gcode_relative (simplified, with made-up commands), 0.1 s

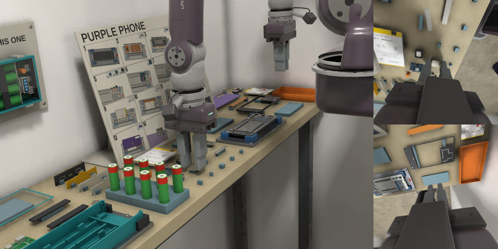R 371 -255 127, -1 0 -100, 0 -100 0, 12. L 366 221 25, 0 0 -100, -100 0 0, 25. Base. Camera -137 954 394, 54 -78 -31, -83 -55 -7

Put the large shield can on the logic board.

T2 G91 G1 X0.3 Y-0.8 Z-0.6
